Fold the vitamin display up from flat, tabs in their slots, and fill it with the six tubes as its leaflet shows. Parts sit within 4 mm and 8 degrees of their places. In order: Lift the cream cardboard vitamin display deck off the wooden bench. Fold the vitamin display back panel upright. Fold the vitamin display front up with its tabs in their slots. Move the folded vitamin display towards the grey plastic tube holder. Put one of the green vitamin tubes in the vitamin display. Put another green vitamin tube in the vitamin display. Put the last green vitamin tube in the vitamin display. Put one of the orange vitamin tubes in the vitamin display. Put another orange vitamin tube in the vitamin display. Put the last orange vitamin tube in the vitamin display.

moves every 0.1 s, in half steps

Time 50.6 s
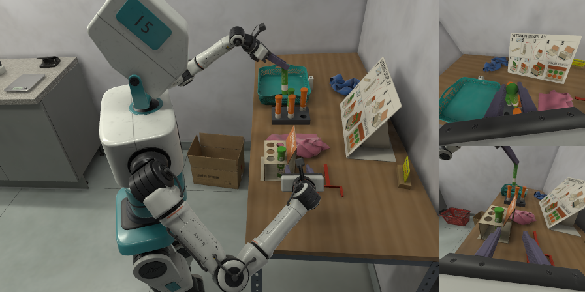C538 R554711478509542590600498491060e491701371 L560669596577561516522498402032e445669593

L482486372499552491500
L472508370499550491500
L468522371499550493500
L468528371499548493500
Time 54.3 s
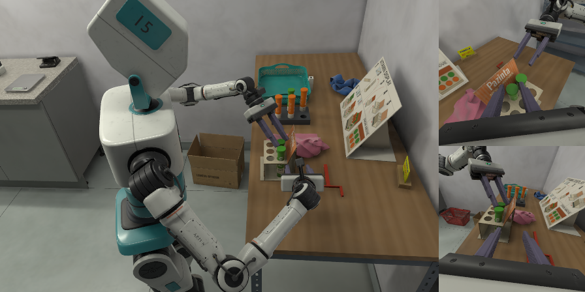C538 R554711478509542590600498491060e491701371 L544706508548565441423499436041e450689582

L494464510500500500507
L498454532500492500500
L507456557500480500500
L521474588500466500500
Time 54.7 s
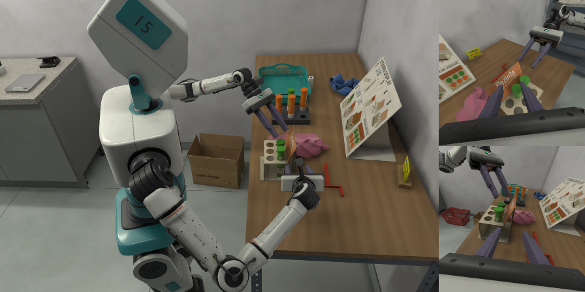C538 R554711478509542590600498491060e491701371 L544698513551565443426499433048e449685585

L532492614500454500500
L535500628500448500500
L537500633501448498500
L537500633501446498500
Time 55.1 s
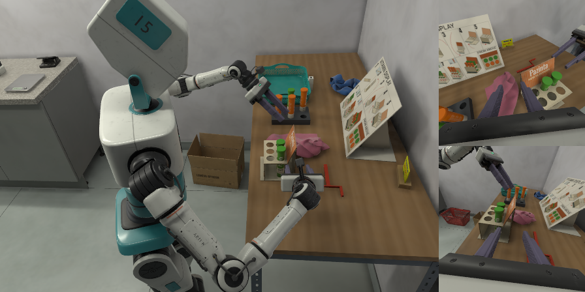C538 R554711478509542590600498491060e491701371 L552696542569565468458499409048e441682590

L535500633500446500500
L533500634502446501500
L533500634503446499500
L533500634501446498500
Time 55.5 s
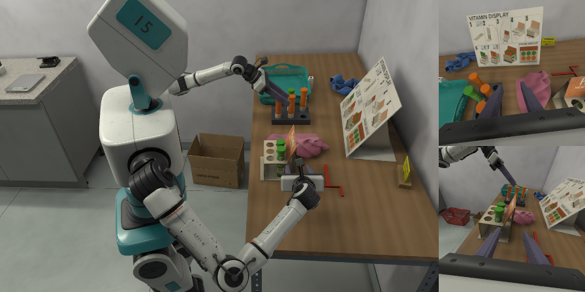C538 R554711478509542590600498491060e491701371 L559696568576565494493499400048e441680591

L530500630500446500500
L525502620502450501500
L522500601503456499500
L515500575503468499500
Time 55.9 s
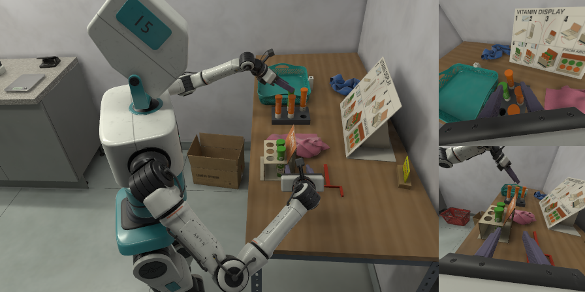C538 R554711478509542590600498491060e491701371 L566696598572565526535499406048e448679588

L509500547502480501500
L506500522500490500500
hold
hold
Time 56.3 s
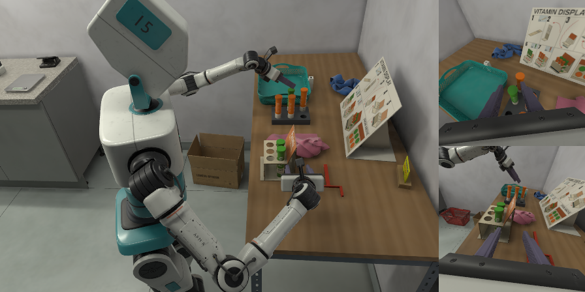C538 R554711478509542590600498491060e491701371 L567697605569565533544499410048e451679587

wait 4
L501500498
hold
hold
hold
L507510505
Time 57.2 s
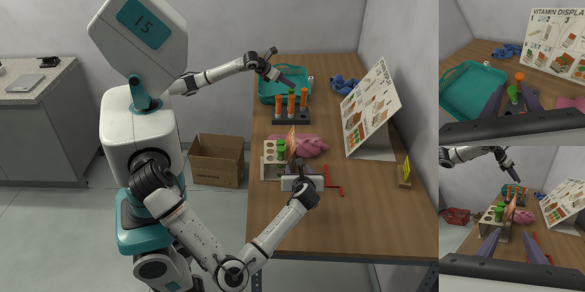C538 R554711478509542590600498491060e491701371 L567697605569565533544499410048e451679587

L512522509502500501500
L512530507
L512532509
L508530507
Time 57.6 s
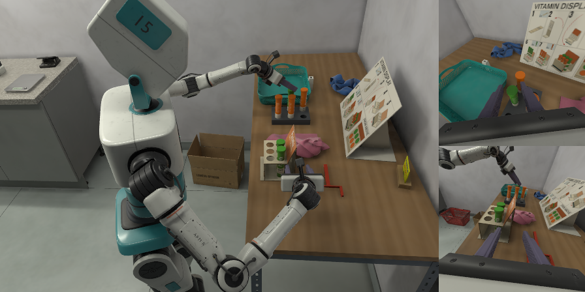C538 R554711478509542590600498491060e491701371 L570702606569565534544500410048e452680586

L503524503501500498460
L502514501501500498460
L500502500500500500460
hold
